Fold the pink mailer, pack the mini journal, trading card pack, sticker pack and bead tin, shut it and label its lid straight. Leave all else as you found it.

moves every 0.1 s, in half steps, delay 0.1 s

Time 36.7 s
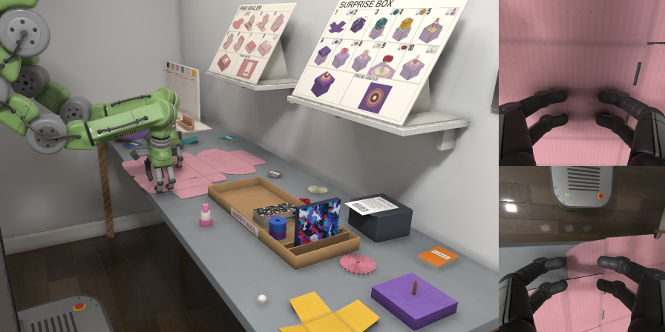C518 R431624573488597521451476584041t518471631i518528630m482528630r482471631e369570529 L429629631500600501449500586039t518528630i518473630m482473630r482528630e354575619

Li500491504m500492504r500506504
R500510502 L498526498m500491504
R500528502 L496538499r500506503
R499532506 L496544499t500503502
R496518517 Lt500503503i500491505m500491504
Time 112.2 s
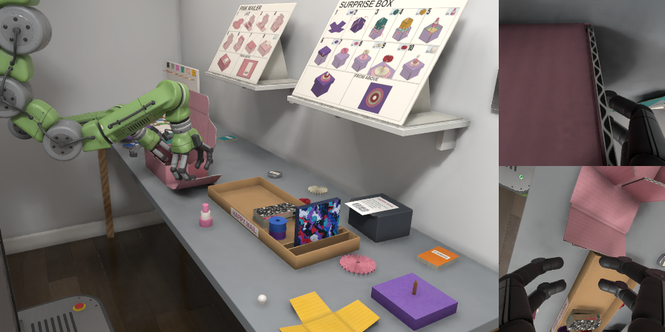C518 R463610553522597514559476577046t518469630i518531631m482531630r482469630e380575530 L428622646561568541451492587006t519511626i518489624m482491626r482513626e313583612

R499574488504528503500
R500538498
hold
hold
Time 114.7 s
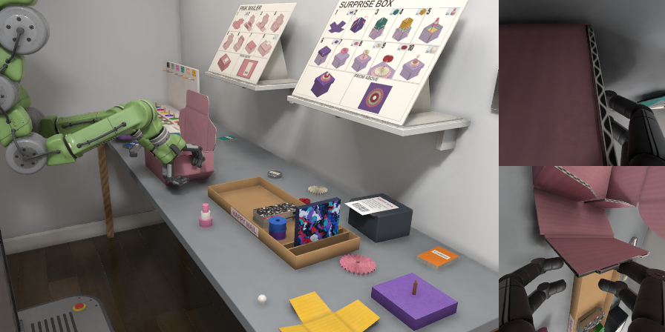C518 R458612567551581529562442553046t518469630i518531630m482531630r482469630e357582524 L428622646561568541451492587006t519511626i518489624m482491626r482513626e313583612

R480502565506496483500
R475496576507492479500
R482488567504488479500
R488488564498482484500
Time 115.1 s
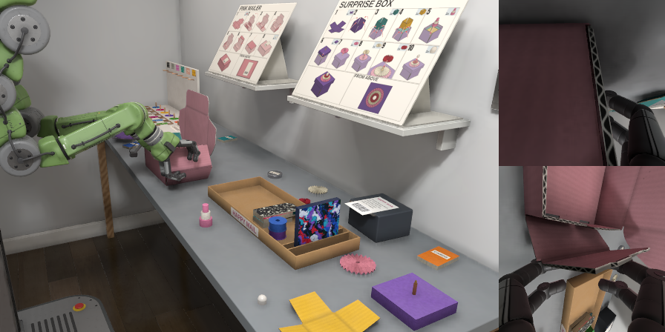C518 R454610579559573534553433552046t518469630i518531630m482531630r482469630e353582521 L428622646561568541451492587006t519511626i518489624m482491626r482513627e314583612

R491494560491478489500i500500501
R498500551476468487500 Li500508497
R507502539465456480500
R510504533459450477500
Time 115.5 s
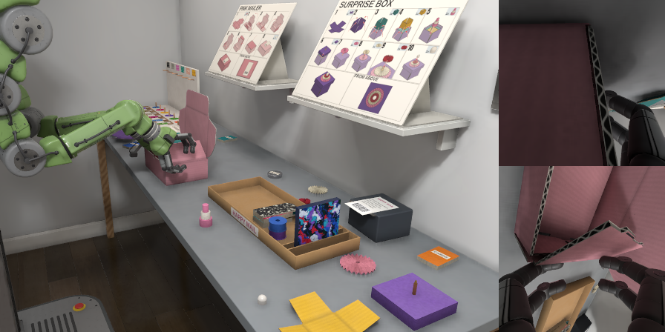C518 R451608590560571537533435568046t518469630i518531631m482531630r482469630e356583520 L428622646561568541451492587006t519511626i518489624m482491626r482513627e314583612

R510506531457450477500
R508512529457450479500 Lt499495498
R505518528455450481500
R505526528455452479500i500501501 Li500507496
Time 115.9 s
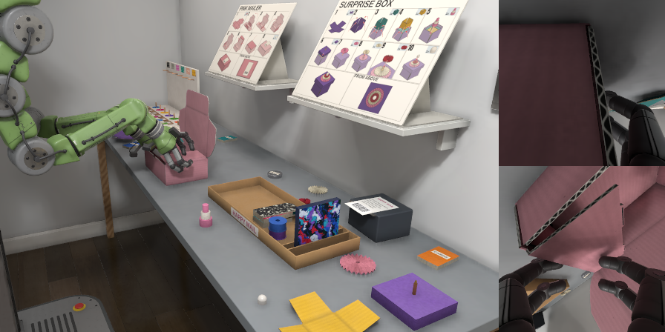C518 R452609595558572538494457590046t518469630i518530631m482531630r482469630e360583523 L428622646561568541451492587006t518511626i518489625m482491626r482513627e313583612

R507534523455452477500 Lm500514492r500485492
R507540521455452477500
R506538519457456479500i500501500 Li500507497
R506528513472472487500
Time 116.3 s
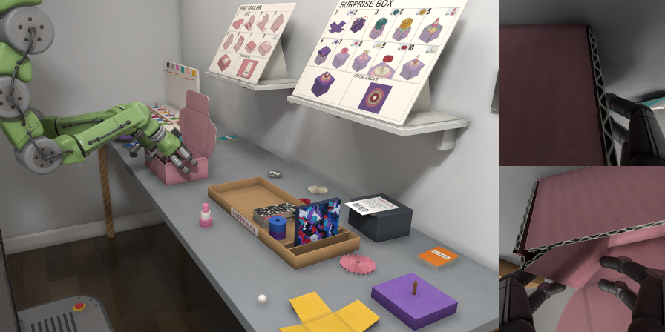C518 R453616600558574534458491590047t518469630i518531631m482531630r482469630e363583525 L428622646561568541451492587006t518511626i518489625m482491626r482513627e314583612

R505512505489490495500t500500501m500499500r500501500
Rt500502500i500496499m500496499r500505499
Rt500504499i500492498m500493498r500508498
Rt500500499i500498500m500501500r500499500
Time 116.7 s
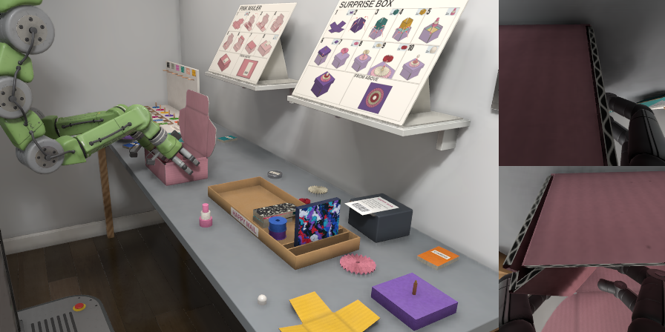C518 R453618601558574533451500587046t518469631i518532631m482529630r482470630e364583526 L428622646561568541451492587006t518511626i518489625m482491626r482513627e313583612

Rt500499500m500503501
Ri500502500
R504504501500500500500t500506500i500500501m500494500r500500501
R508508497503500496500t500512500m500488500r500500501
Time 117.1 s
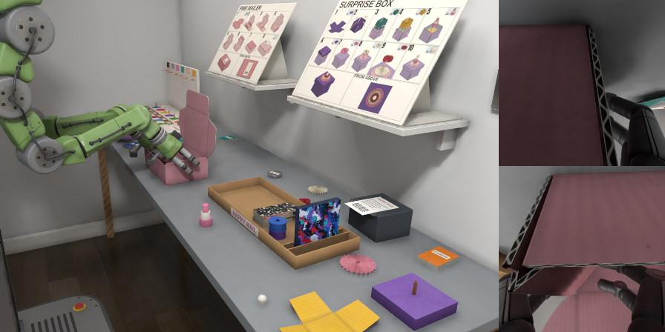C518 R453618601558574533451500587045t518469631i518531630m482530630r482468630e364583526 L428622646561568541451492587006t518511626i518489625m482491626r482513627e313583612

R511510493505500493500t500501500m500488500
R511510491505500493500i500501500m500488500
R511510491505500493500t500499500i500496499m500498499r500503499
R511510491505500491500t500509496i500485494m500490493r500515494
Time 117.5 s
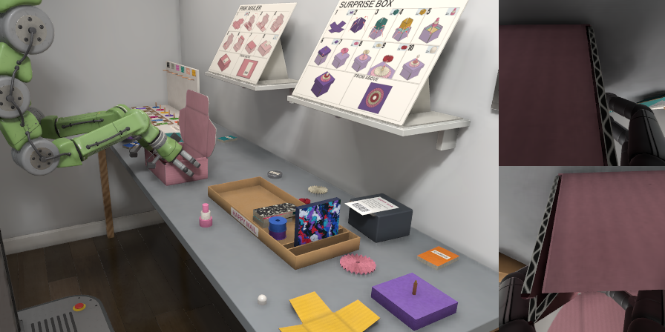C518 R454619599561571536451499587044t518472631i518532631m482517630r482469631e362583524 L428622646561568541451492587006t518511626i518489625m482491626r482513627e314583612

R509510493505500493500t500516492i500474488m500483487r500525488
R507508495t500516492i500472486m500481486r500524487
R508508497500500498500t500511495i500476487m500482489r500517491
Rt500511497i500479489m500481490r500514494
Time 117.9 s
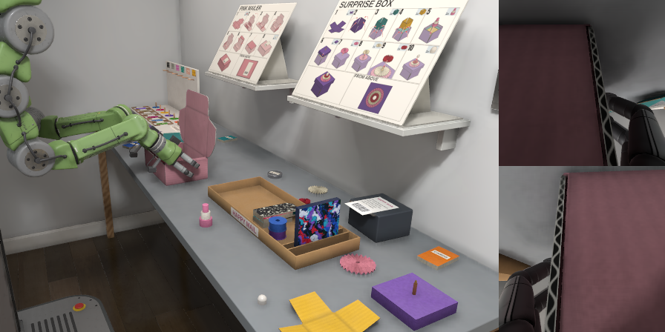C518 R455619598564567538450498587020t518484625i518520627m482512626r482485624e360584522 L428622646561568541451492587006t518511626i518489625m482491626r482513627e314583612

R506508497498500500500i500481490
Rm500480489
R506510499498500500500m500480487r500513493
R506512499
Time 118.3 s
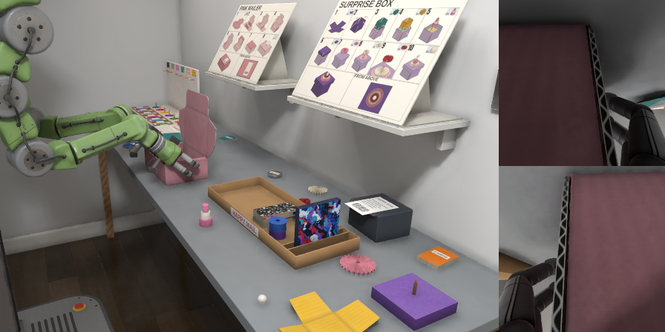C518 R455619598564567538450499587017t518486626i518519629m482511627r482486626e360584522 L428622646561568541451492587006t518511626i518489625m482491626r482513627e314583612

R506512499498500500500
hold
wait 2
R506514499
R506516499496500500500
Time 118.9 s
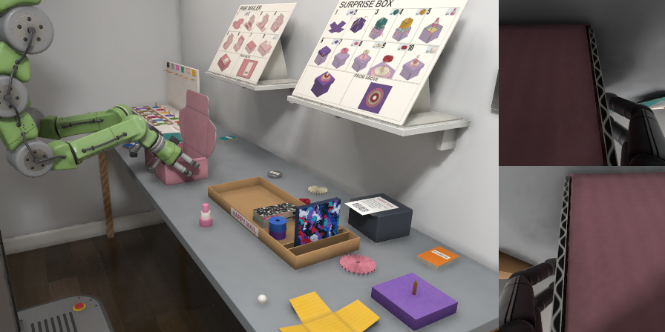C518 R455619598565566537450500587016t518486626i518518628m482511627r482486626e359584522 L428622646561568541451492587006t518511626i518489625m482491626r482513627e314583612

hold
R506518499496502500500
hold
hold
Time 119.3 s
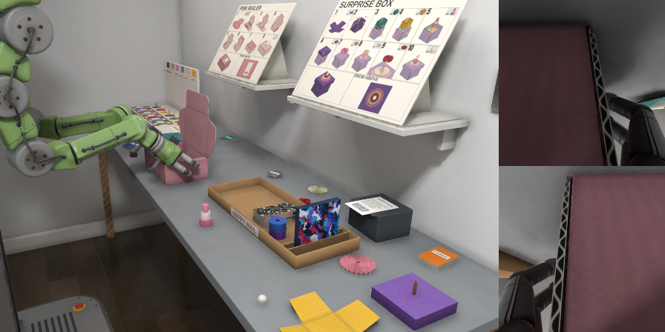C518 R455619598566566536451501587016t518486626i518518628m482511627r482486626e360584522 L428622646561568541451492587006t518511626i518489625m482491626r482513627e314583612

R506512499494500501500
R506510499492500499500
R506514499
R506522499498500502500
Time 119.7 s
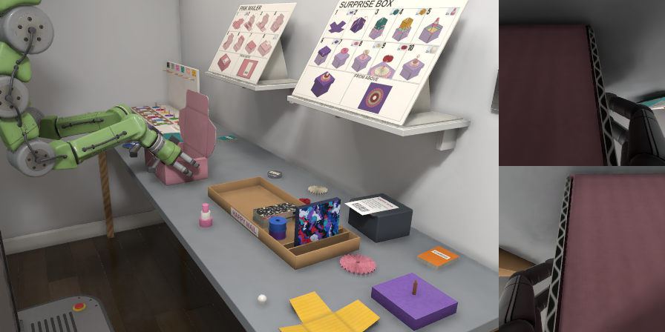C518 R455619598567566534451504587015t518487627i518518628m482511627r482486626e360584522 L428622646561568541451492587006t518511626i518489625m482491626r482513627e314583612

R506530497498498502500
R503540496496498500500
R503548496492500501500i500483489m500482489
R499554494490500501500
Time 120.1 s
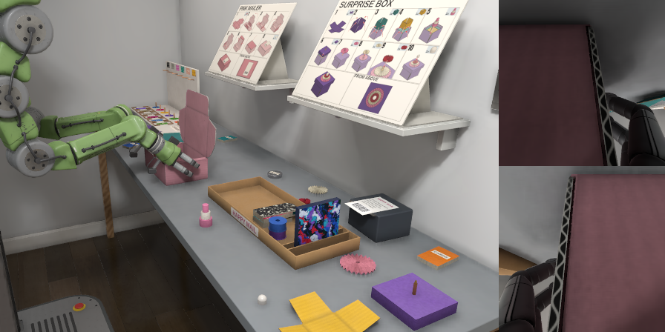C518 R455620598568565535450505587012t518487626i518515627m482510626r482486625e360584522 L428622646561568541451492587006t518511626i518489625m482491626r482513627e314583612

R497558494i500487492m500483491r500513494
R497560492492500503500i500489493
R497558492m500485492
R499556492498498500500i500492495
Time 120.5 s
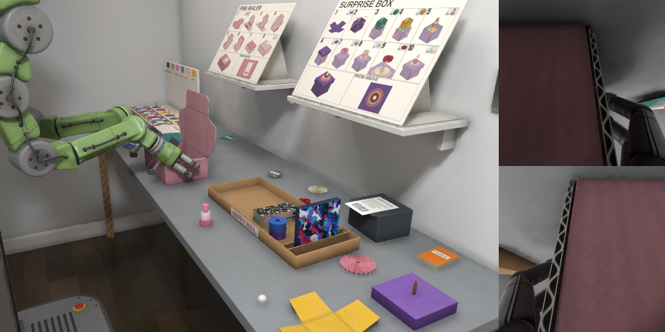C518 R455621598568566531451509587006t518488626i518510624m482508625r482485625e361584523 L428622646561568541451492587006t518511626i518489625m482491626r482513627e314583612

hold
hold
R501542496506500501500t500505498i500494497m500489495r500511496 L500532504500500496500t500496499i500505498m500511495r500489495
R504528498513498504500t500502499i500498499m500496499r500504499 L502522504493500493500t500499499i500502499m500504498r500496498
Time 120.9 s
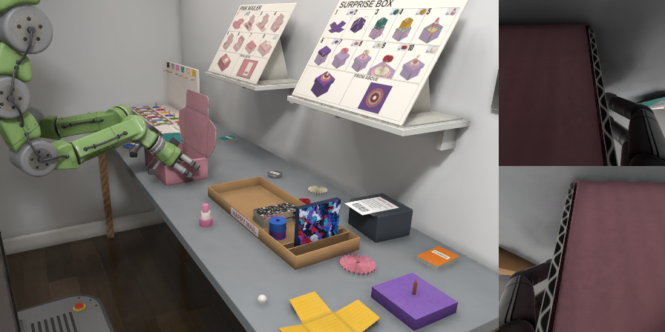C518 R455622597567567531451509587006t518488626i518510624m482507624r482485625e362584523 L428622646561568541451492587006t518511626i518489625m482491626r482513627e314583612

R506516497512498503500t500499500i500501500m500500501r500500501 L504510503495500493500t500501500i500499500m500500501r500500501
R506504497508498501500i500502500m500501500r500499500 L504498503497500494500t500501500i500498500m500499500r500501500
R506490497508498499500t500498500i500503500m500502500r500497500 L504486503499500494500t500502500i500497500m500498500r500503500
R504474498506498501500t500498500i500503500m500502500r500497500 L502470502496500497500t500503500i500497500m500498500r500503500
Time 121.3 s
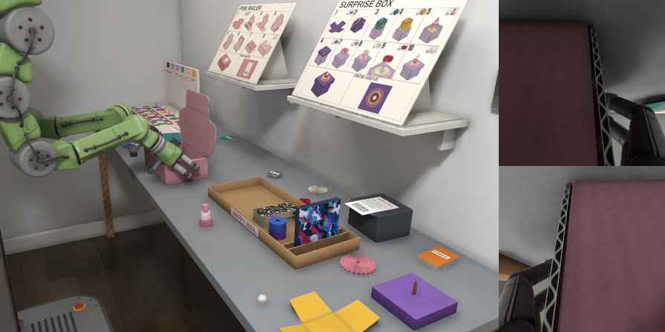C518 R455621597564569534451503587008t518486627i518510624m482509625r482485626e361584523 L427622646562569538450497587008t518513626i518488625m482490627r482513627e313583612

R497448494497498512500t500493502i500506501m500508501r500493501 L496444497489500509500t500507501i500494501m500493500r500507501
R487424492487500526500t500492502i500510503m500513503r500493503 L487424492483500526500t500508503i500491504m500489502r500507503
R483412492480500535500t500493503i500511505m500512504r500494504 L485414490480500535500t500507503i500491504m500488502r500507503
R483420496480500537500i500511505r500498504 L485418492480500535500t500505503i500493504m500490503
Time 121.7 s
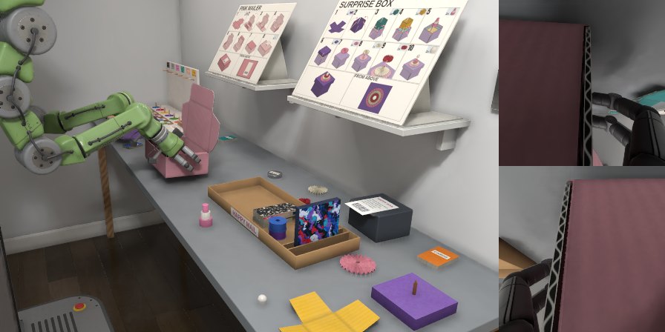C518 R455612596558575532451501587022t518480628i518518626m482516626r482479627e363582526 L427612645557575533450500587020t518519627i518482626m482482628r482519628e317581613

R490450499489500526500i500504503r500499502 L491448495487500524500i500497502m500496502
R496480500495500511500i500500501m500502501r500500501 L498478498m500500501r500502501
Rm500501501 Lm500503500
R496496499i500498499 Lt501500500
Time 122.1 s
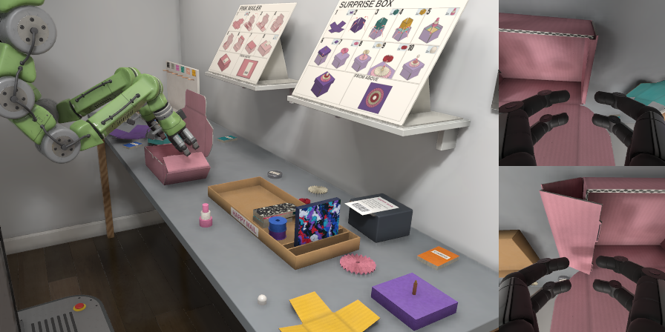C518 R453602596544587524451500587034t518476630i518526631m482523630r482477630e372578533 L425602644543587525450500587031t518524630i518476630m482474631r482523630e327576615

R496498499
hold
R498502498i500499500 L498500500
R496500497 L494500501
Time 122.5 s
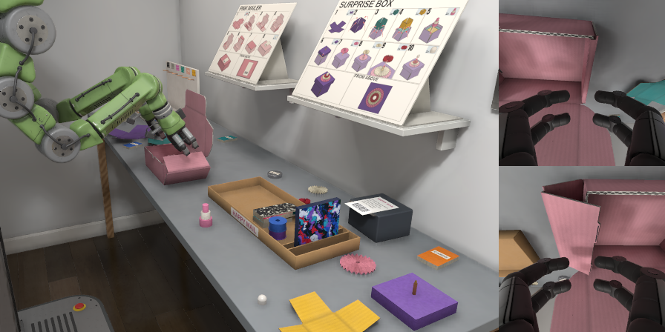C518 R452601595544587524451500587032t518476630i518524630m482524630r482476630e372578533 L425601644543587525450500587031t519524630i518476630m482476630r482524630e327576615

R494498497
hold
hold
L498500498
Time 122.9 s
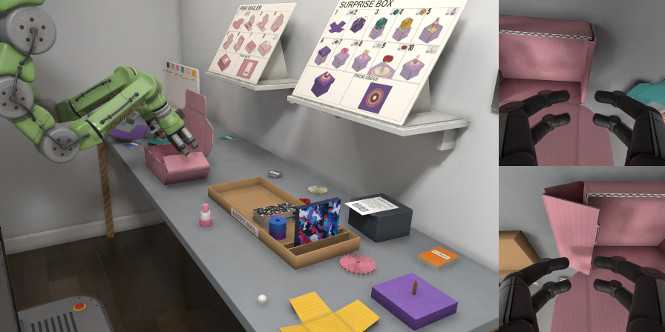C518 R452601595544587524451500587031t518476630i518524630m482524630r482476630e372578533 L424601644543587525450500587031t519524630i518476630m482476630r482524630e327576615

Rt500498500i500502500m500501500r500498500 Lt500501500i500499500m500498500r500501500
R501500488510514503500t500493500i500507500m500507500r500493500 L501504492487504510500t500507500i500493500m500493500r500507500
R505498473527532503500 L506510481468508520500
R506496463535544504500 L509512475457512525500
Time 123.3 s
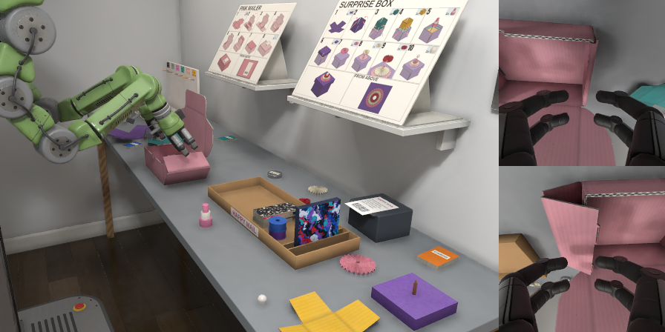C518 R452601594544586526457495590039t518472630i518527630m482527630r482473630e371578532 L424602643540590519451503587038t519527630i518473630m482473631r482527631e328575615

R507496461537548506500 L509512475453512528500
R507498461537548506500 L509512475453512528500
R508498463537548504500 L509514475453512528500
R504506467535546504500 L506526481466508518500
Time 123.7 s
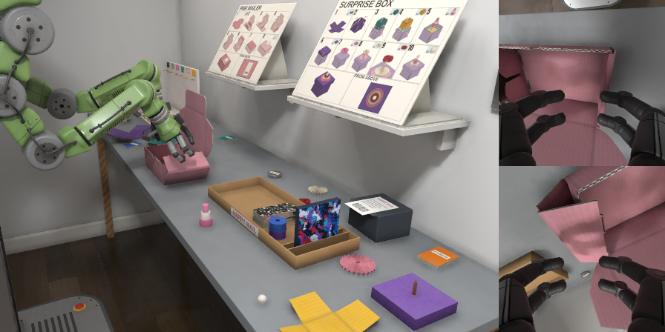C518 R454600586551580532490469595045t518469630i518530630m482531630r482470630e365581527 L426605636522596485456524587045t519531630i518469630m482469631r482531631e341568621

R503516473533540504500 L501538492485504508500
R500528480529532505500 L498536496
R500536484527528503500 L496520499
R503542488525526503500
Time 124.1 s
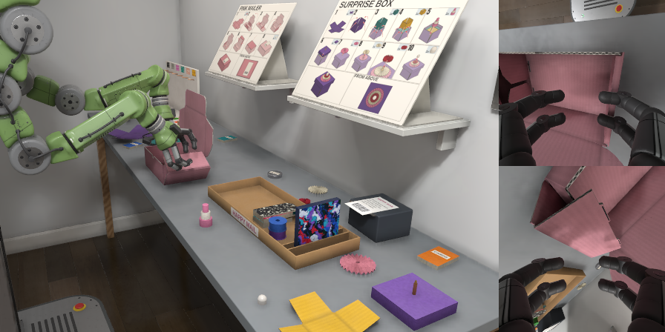C518 R455604581557575534516449584045t518469630i518531630m482531630r482470630e357582523 L427609635515595474457530585043t519529628i518469630m482469631r482531630e347565624

R503544492523524503500 Lt500503503
R492528515514516500500 Lt499504504
R478502547504504498500
R473488560493492495500 Lt499505505r500501501
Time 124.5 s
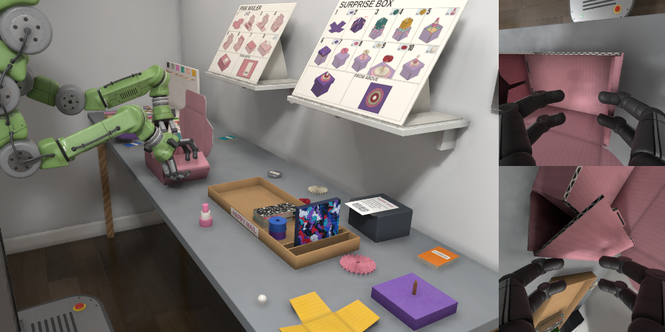C518 R454611582561571535528439574045t518469630i518531630m482531630r482469630e353583520 L427609635514596475457529585043t518529628i518469630m482469631r482530630e347565624

R479488555489486493500
R485494546483478492500 Lt500506504
R493498539474472489500t501500500 Lt500506504
R498504532466464486500 Lt500506504
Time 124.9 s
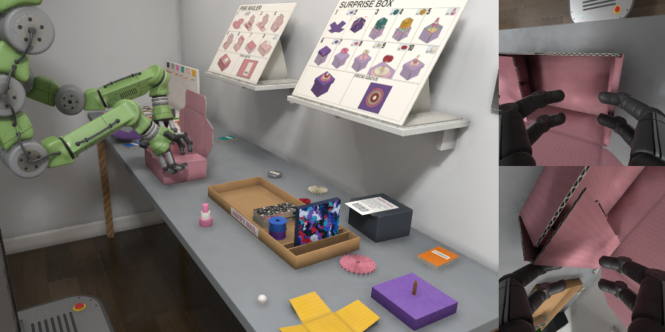C518 R450609592561571536515445582046t518469630i518531630m482531630r482469630e356583519 L427609635514596476456528585044t518529630i518469630m482469631r482531631e347565624

R502510530462456485500 Lt500506504
R505518526458452483500 Lt500506504
R505526524455452481500 Lt500506504
R503532522455452479500t500501501 Lt500506504
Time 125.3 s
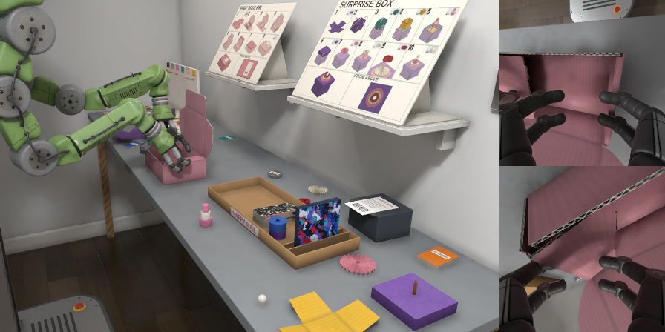C518 R450612598559573534482471594046t519469630i518531630m482531630r482469630e361583523 L427609635514596476456528586045t518530630i518469630m482469631r482531631e347565624

R502536520455454479500 Lt500507504
R502528514468466486500
hold
R500504502498496498500i500501501
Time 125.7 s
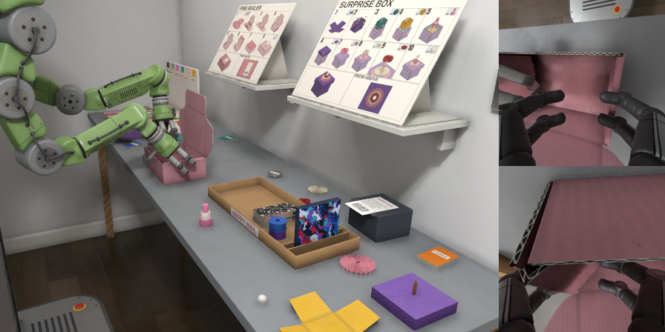C518 R451617601559575531454500589046t519469631i518531630m482531630r482469630e363584525 L427609635514596476456528586045t518530630i518469630m482469631r482531631e347565624

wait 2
Rt499500499
hold
Rr500500501
R502502504i500499500
hold
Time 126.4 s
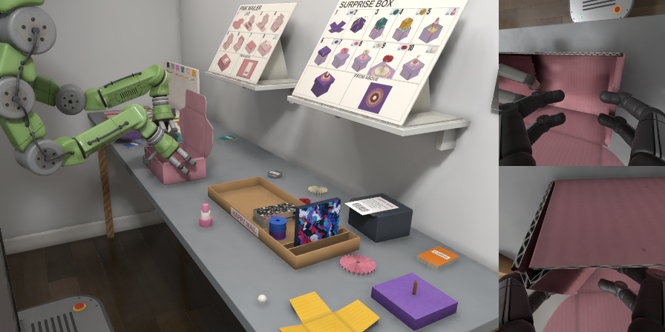C518 R451618601559574531454500589046t518469630i518532631m482531630r482469630e363584525 L427609635514596476456528586045t518530630i518469630m482469631r482531631e347565624

Rr500501500 Lt500506503
Rt501500500
Ri500499499
R502502500t500501500i500501500m500496500r500499500 Lt500505503
R503504496501500496500m500491500
R505506493505500493500m500488500
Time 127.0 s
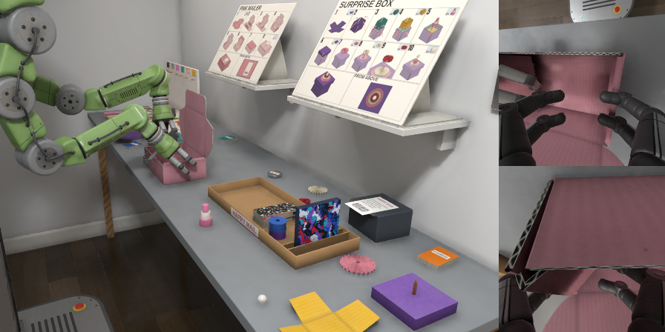C518 R451618601559574531454500589046t519469630i518531631m482530630r482468631e363584525 L427609634514596476456528586045t518531630i518469630m482469631r482531631e347565624

R507506491507500491500m500488500
R507506489505500491500m500488500 Lt500505502
R507508489505502491500t500505499i500493498m500497498r500507498
R507506491505500493500
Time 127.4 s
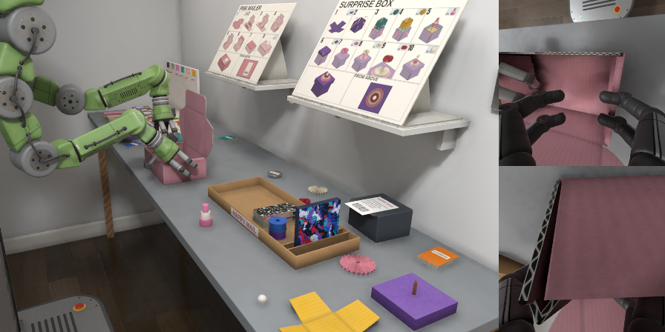C518 R452619599563570534454499589048t518470630i518534631m482517631r482468631e361584522 L427609635514596476456528586045t518530630i518469630m482469631r482531631e347565624

R505506493501500496500t500505499i500492498m500500498r500507498 Lt500504503
Rt500504499i500493498m500498498r500505498
R500502500t500504500i500493498m500496499r500504499 Lr500500499
R500502500t500504499i500493498m500495498r500505499
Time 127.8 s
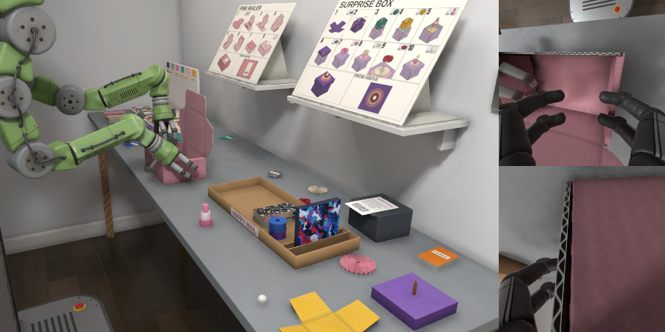C518 R453620598565567535454499589036t518476629i518527630m482517629r482475629e359584521 L427609635514596476457528586044t518530629i518469630m482469631r482531631e347565624

R500504500t500504499i500492498m500494498r500505499 Lt500504503
R500504500498500498500t500505499i500492498m500492498r500506499
Rt500505499i500492498m500491497r500506498
R500504500t500505499i500493498m500491497r500507498 Lt500504503
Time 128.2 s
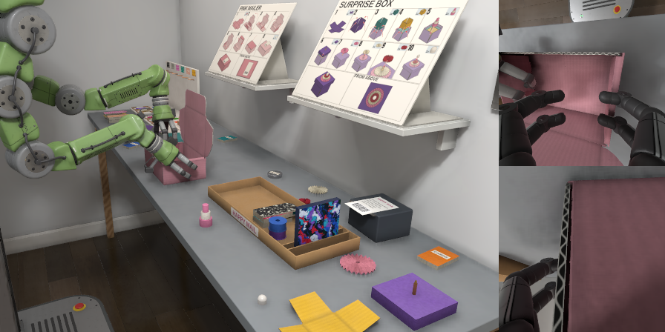C518 R453620598566567535454499589023t518481628i518520628m482513628r482480628e359584521 L427609635514596475457528586044t518529629i518469630m482469631r482531630e347565624

Rt500505499i500493498m500490496r500507498
Rt500506499i500493498m500489496r500507499
Rt500506499i500493498m500488495r500507499 Lt500504503
Rt500506498i500493497m500487493r500508497
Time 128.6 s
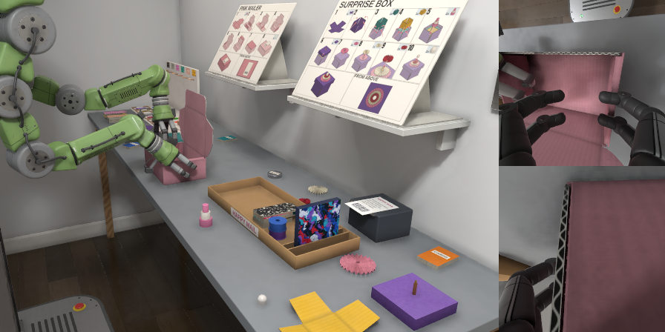C518 R453620598566567534454500589011t518486628i518513627m482510629r482486626e359584521 L427609635514596475457528586044t518529629i518469630m482469631r482531630e347565624

Rt500506497i500493497m500486492r500509496
Rt500506497i500492496m500485491
Rt500507497r500510495
Ri500492496m500484490 Lt500503503
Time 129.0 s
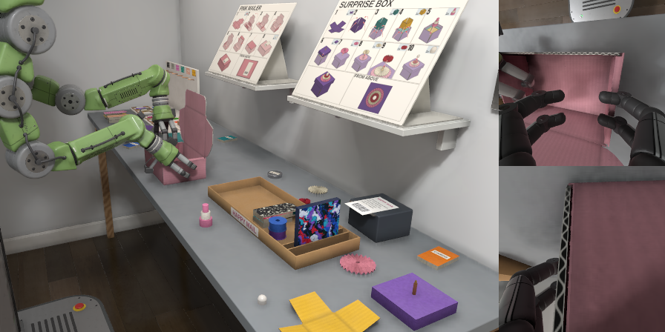C518 R453620598566567534454500589008t518487628i518511627m482509629r482487627e359584521 L427609635514596475457528586044t518529629i518469630m482469631r482531630e347565624

Rt500508496i500491495m500483489r500511494
Rr500512494
Ri500492495r500511494
Rt501506496i500493496m500485490r500509495
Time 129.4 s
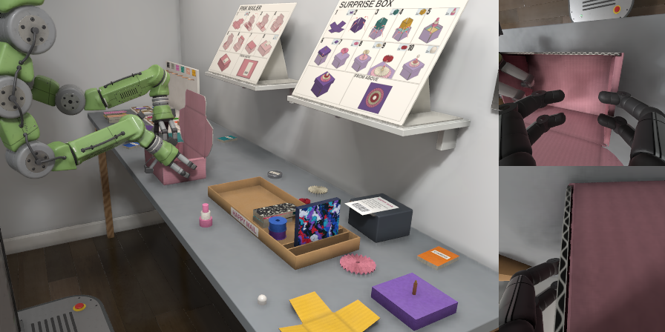C518 R453620598566567534454500589007t518488628i518511627m482509629r482488627e359584521 L427609635514596475457528586043t518529629i518469630m482469631r482531630e347565624

R502500500500500500500t501509495i500489494m500481487r500513493
R502500498498500498500i500488493m500480486r500514492 Lt500504503
R502502498494500497500t500510494i500488492m500479485r500515491
R502502498494500497500i500487491m500478484r500515491
R502504498496500497500t499510494i500486491r500516490
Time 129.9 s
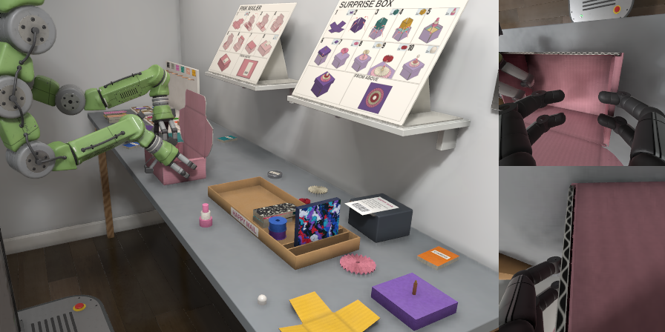C518 R453621598566567533454503589006t519489628i518511627m482509629r482488627e359584521 L427609635514596475457528586043t519529629i518469630m482469631r482531630e347565624

Rt499510493i500485490m500477482r500517489
hold
Rt500511492i500484489m500476481r500518488
hold
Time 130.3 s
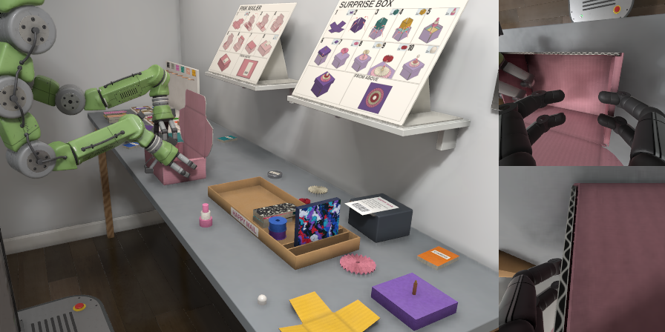C518 R453621597567567531454505589005t517489628i518511627m482509629r482488627e360584521 L427609635514596475457528586043t519529629i518469630m482469631r482531630e347565624

R502504500
R502510500
R500514498
R500522498
R500530496496500499500
R497540494m500477483r500518489
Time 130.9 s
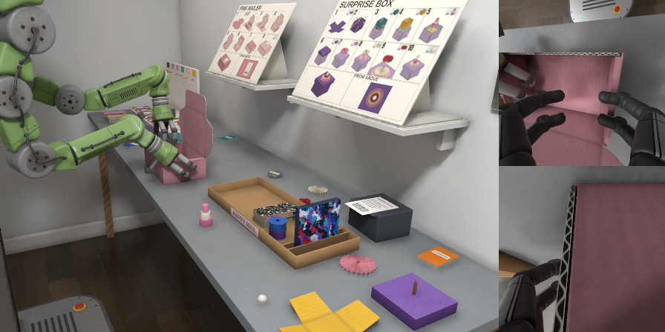C518 R453621598568566532454505589006t517489628i518510627m482509629r482488627e360584521 L427609635514596475457529586044t518529629i518469630m482469631r482531630e347565624

R497546494494500499500
R495554493492500499500 Lt500504503
R495558493
hold
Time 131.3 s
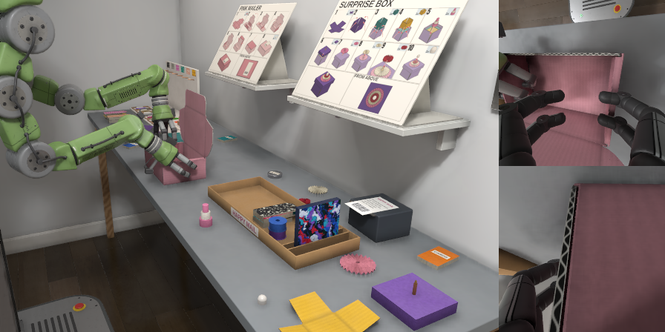C518 R453621598569566530454508588006t517489627i518511626m482508629r482487627e360584521 L427609635515596475457529586044t518529630i518469630m482469631r482531630e348565624

hold
hold
hold
Rt501511494i500485491m500479485r500518490
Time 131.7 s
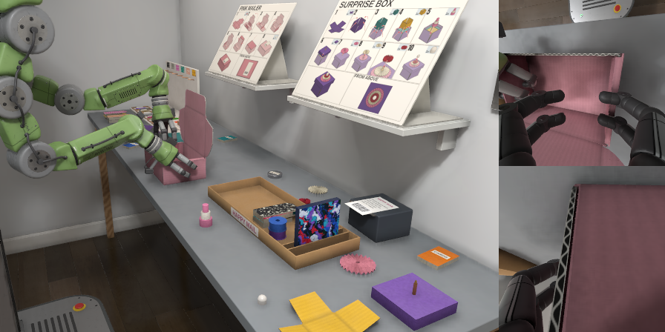C518 R453621598568567530454508588006t517489627i518511626m482508628r482487627e360585522 L427609634515596475458529586044t518530630i518469630m482469631r482531630e348565624

Rt501510495i500487492m500480487r500516492
Rt501509495i500488493m500482488r500515492
Rt501507496i500490495m500483490r500513494
Ri500492496m500485491r500512495
